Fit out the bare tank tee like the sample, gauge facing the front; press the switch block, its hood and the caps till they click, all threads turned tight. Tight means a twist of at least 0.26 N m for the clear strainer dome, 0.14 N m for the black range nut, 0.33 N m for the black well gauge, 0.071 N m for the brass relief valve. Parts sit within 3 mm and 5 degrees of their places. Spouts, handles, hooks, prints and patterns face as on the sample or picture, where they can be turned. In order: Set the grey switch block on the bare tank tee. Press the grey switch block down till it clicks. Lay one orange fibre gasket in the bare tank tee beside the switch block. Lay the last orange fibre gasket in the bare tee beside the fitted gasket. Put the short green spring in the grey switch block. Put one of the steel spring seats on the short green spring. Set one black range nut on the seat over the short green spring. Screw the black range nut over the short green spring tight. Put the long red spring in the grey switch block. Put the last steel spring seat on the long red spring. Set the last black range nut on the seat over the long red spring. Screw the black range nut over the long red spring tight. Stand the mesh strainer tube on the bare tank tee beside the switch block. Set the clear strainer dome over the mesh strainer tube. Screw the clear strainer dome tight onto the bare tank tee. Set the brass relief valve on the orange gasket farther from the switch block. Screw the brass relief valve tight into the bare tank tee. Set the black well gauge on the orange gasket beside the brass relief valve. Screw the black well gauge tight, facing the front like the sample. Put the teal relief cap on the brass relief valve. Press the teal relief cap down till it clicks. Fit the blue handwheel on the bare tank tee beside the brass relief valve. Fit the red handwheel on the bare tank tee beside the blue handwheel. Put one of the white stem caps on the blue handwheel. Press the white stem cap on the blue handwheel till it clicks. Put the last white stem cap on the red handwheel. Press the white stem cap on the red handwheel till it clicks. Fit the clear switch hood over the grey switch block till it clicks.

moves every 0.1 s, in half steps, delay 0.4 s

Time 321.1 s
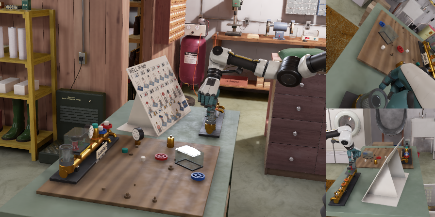C516 R558625669500600500463500407031t515515624i515578626m506543574r490540566l479539560e632578652

Rt500504500i500494500
Rt499500500i500499500
Rt501513498i502486497m500500499r500500499l500500499
R504500501500504500500t502528492i504471490m500500497r500500497l500500497
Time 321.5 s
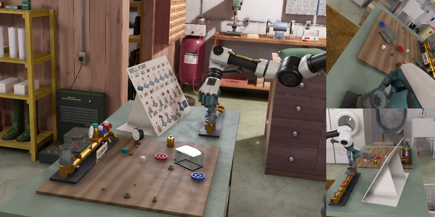C516 R558625669500600500463500407025t515518624i515575626m506543574r490540566l479539560e632578653

R504500501500532500500t504539485i506460483
R504500501502562501500m500500497r500500497l501500497
R504500500502582501500t504538485i507459482m500500497r500500497l501500498
R504500500500584500500m500500497l500500498
R503500499500586500500m500500497r499500497l500500498
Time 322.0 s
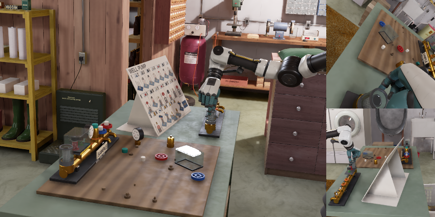C516 R558625669500600500462500408021t515522624i515572625m506543573r491540565l479539558e633578653

R503500499500584500500
R503500499499584502500i507459483m500500497r500501497l500501498
R503500499499584502500
R503500499502588501500
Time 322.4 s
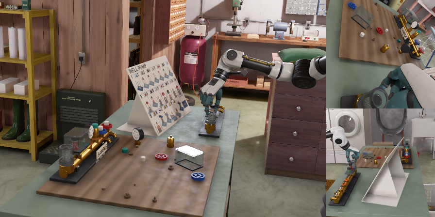C516 R558625669501600501428501431019t515523624i515572625m506543569r491540561l479539555e651581662

R501500498502596501500t503537485i506458482m500501498r499501498l500501498
R501500498502602501500
R501500498500610500500
R500500500500616500500m500501499r500502499
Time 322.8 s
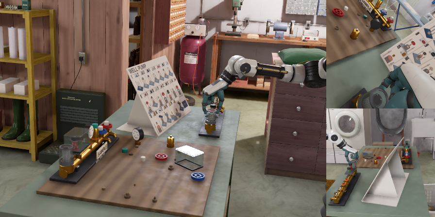C516 R559625669501600500402501482019t516523624i515572625m507543566r490541558l479540553e662583665

R500500500501618498500
R502500501503616499500
R502500501503616499500
R502500501501618498500t506539484i505460482
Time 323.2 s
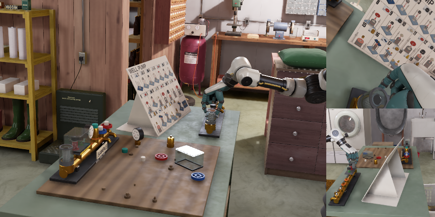C516 R559625669500600499417501555020t515523624i517572626m507544564r490542556l478541551e658597652

R502500501501618498500
R504498500501598498500
R504498500503556499500
hold
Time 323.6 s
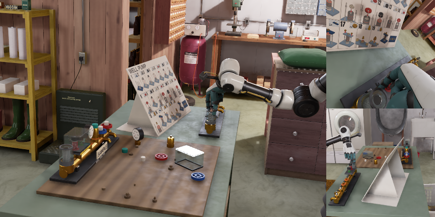C516 R558625669499600499483501599021t514522624i517571625m506545563r490543556l478541551e639602631

hold
hold
Rt503525493i504475493
R504498501500498500500t500504499i501496499
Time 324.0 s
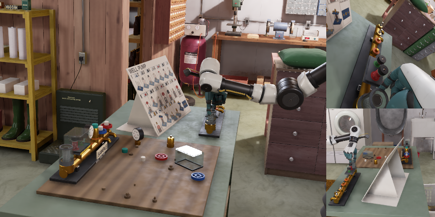C516 R558625669500600500546500589021t515522624i515571625m506545563r490543556l478541551e623593622

R504498501500492500500t500498500i500502500
R502500501500478500500t499497500i499504500
R503500499499444502500t499493500i499508500m500499502r500499501l500499501
R503502499499408502500m500499505r500499502l501498503
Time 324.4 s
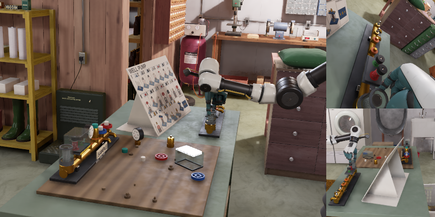C516 R558625669500600500547500588021t516522624i515571625m506545563r490543556l478541551e623593622

R503502497500388500500t499496500i500503500m500498507r500498506l501498505
R503500499500386500500t500501500m500499507r500499504
R501500498500386500500i500499500m500500506r500497504
R499500497500384500500r500499505l500500502
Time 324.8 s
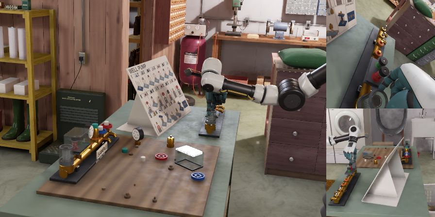C516 R558625670500600499532501595029t516517625i515576625m506545563r490543556l478541551e627596624

R500500496499384502500t500501500
R501500496499388502500m500500501l500500502
R501500496497394501500l500500502
R500500496497400501500r500500501
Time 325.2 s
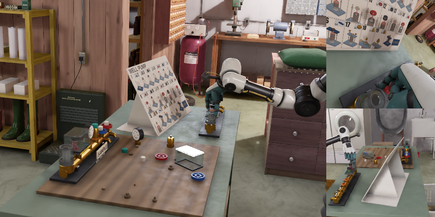C516 R559625670501600500456501590032t515514624i515579625m506543572r490541561l479539556e646603637

R499500497497408501500
R498500499497414501500l501500501
R500500500498418499500
R500500500498420499500
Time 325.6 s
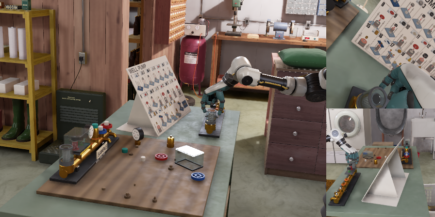C516 R559625670501600501405501532031t515515624i515578625m506543574r490540565l478539558e661592658

R499500502500416500500
R498500499499414502500
R499500497499414502500
R501500498500414500500
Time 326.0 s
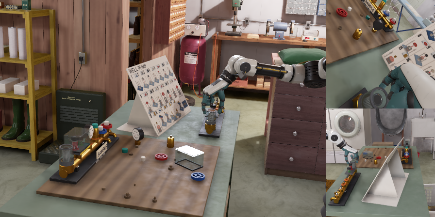C516 R559625669501600501404501472031t515515624i515578625m506543574r490540566l479539559e660582665

R502500494500430500500
R503500493500460500500
hold
hold
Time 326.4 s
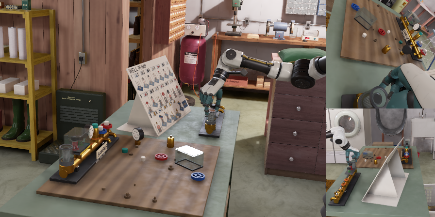C516 R559625670500600500436501423031t515515624i515578625m506543574r490540566l479539559e645581659

hold
hold
R501500498
Rt500505500i500495500
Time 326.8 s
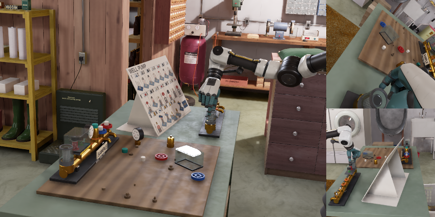C516 R558625669500600500463500407031t515515624i515578625m506543574r490540566l479539560e633578653

R500500496
R500500496t500505500i500495500
Rt499504500i500501500
Rt500505499i501494499
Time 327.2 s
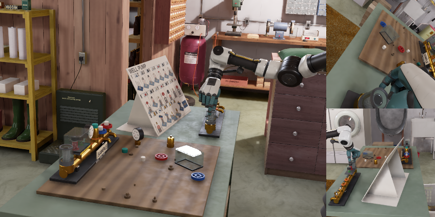C516 R559625670500600500463500407031t515515624i515578625m506543574r490540566l479539560e632578653

R503502499500502500500t501520495i503479495m500500498r500500498l500500498
R503502499500516500500t503534489i505465488m500500497r500500497
R503500499502546501500t504539485i506461484m500500497l501500497
R504500500502570501500t504539485i504461484m500500497r500500497
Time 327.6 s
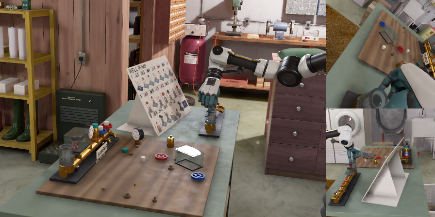C516 R558625669500600500463500407025t515519625i515574626m506543574r490540566l479539560e632578652

R505500498500582500500m500500497r500500497l501501497
R503500499500584500500m500500497r500500497
R501500498500584500500t506538485m500500497r500500497l500500498
R501500498499584502500t507538485m500500497r500500497l500500498
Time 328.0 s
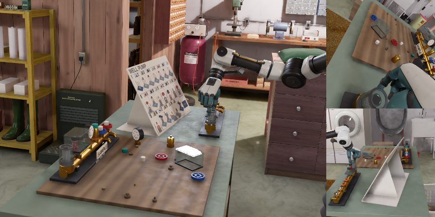C516 R558625669501600501445501416020t514522624i517572625m507543571r490540564l479539557e638580655

R501500498501584503500
R501500496502584501500m500500497r500501498l500501498
R500500496500590500500
R499500497500596500500
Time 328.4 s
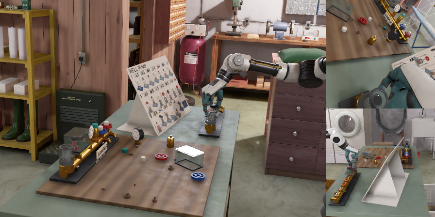C516 R558625669501600500408501460020t513523624i516572625m507544567r490540560l479540554e656582664

R501500498500604500500t507538485m500501499r499501499l500501499
R501500498500612500500
R499500497500616500500
R499500497501620498500r500501499
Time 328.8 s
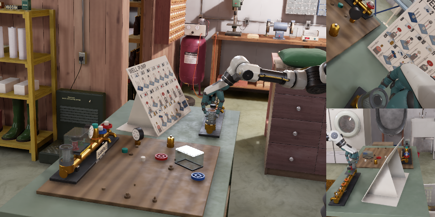C516 R558625669501600500402501519020t514522624i516572625m507544564r491541558l479541552e662587662

R499500497501620498500
R501500498501618498500t507539484r500501499
R501500498501616498500
R500500500501616498500
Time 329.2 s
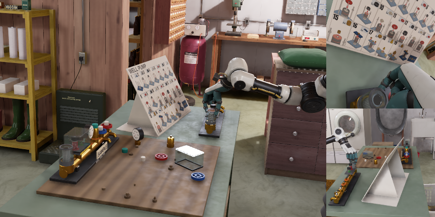C516 R558625669499600499443501582021t515522624i516572625m507545563r490541557l478541551e652601644

R499500497501586498500
R501500498501542498500
hold
hold
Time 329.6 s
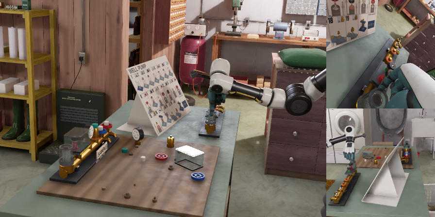C516 R558625669499600499521501598021t515522624i516571625m507545563r490542556l478541551e632599626

Rt507535487i504466486r500501499
R498500499498498499500t503517496i501484496
R498500499498492499500t499500500i499500500r500499500
R498500499498478499500t500497500i499502500r500499500
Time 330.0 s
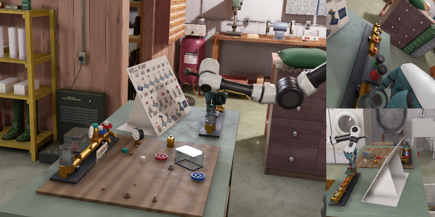C516 R558625669499600500548500588021t515522624i516572625m507545563r490542556l478541551e623593622

R501500498500444500500t501496500i500504500
R501500498500408500500t501493500i500507500m500499504r500500503l500499502
R503502497500390500500t501494500i499505500m500499507r500499504l500498505
R505500498500386500500t500497500i499501500m500499507r500499507l500499504
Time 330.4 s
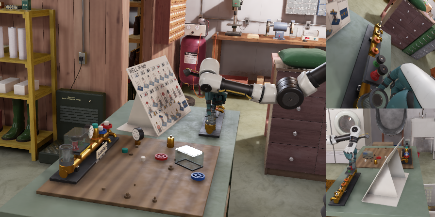C516 R558625669500600500545500590024t514520624i516573625m507545563r490542556l478541551e623593622

R503500497500386500500t500501500i499499500m500500506
R501500498500386500500m500500504r500499504l500500502
R499502497500386500500m500500503r500500502
R500502496497386501500r500500502
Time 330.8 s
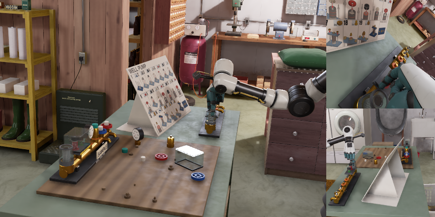C516 R558625669500600500494500600032t515514624i516579625m507543567r490541558l478540553e636601628

R501500496497392501500r500500502l501500502
R501498498497400501500
R501500498497408501500
R498500499497414501500l500500501
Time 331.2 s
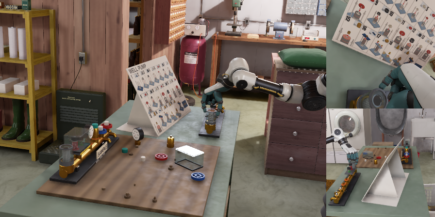C516 R558625669501600501418500558031t515515624i515578625m507543573r490540564l478540557e655600647

R497500501498418499500
R499500502500418500500l500499501
R500500500500416500500
R500500500500416500500
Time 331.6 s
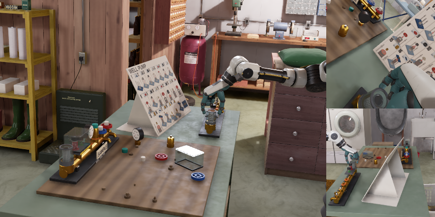C516 R559625669501600501400501493031t515515624i515578625m507543574r490540566l479540558e662586663

R499500497500416500500
R501500496500416500500
R501500496500430500500
R502500494500458500500
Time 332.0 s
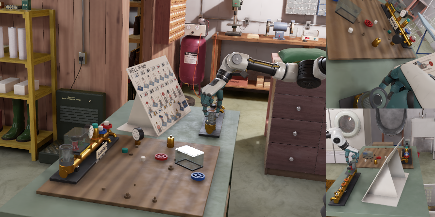C516 R558625670501600501420501440031t515515624i515578625m507543574r490540566l479539559e654582663

hold
R504500500
hold
Rt500504500i500496500
